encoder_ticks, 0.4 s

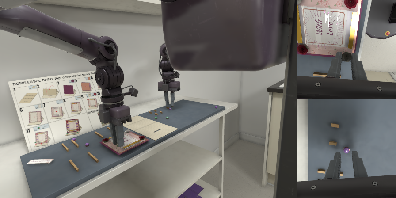R joints 97 44 -125 84 -59 7 26, 520 -299 954, 0 0 -100, -97 -26 0, 21. L joints 87 39 -112 120 -70 -15 80, 347 133 960, 0 0 -100, -100 -2 0, 18. Torso joints 864. Base. Camera -128 386 1221, 75 -62 -24, -65 -75 -8
3147,2551,621,3007,1372,2132,2340,21,3033,2496,773,3416,1252,1882,2957,18,864,0,0,2048

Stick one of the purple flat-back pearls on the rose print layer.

3113,2539,620,2985,1398,2122,2335,21,3003,2488,758,3388,1279,1856,2934,15,864,0,0,2048
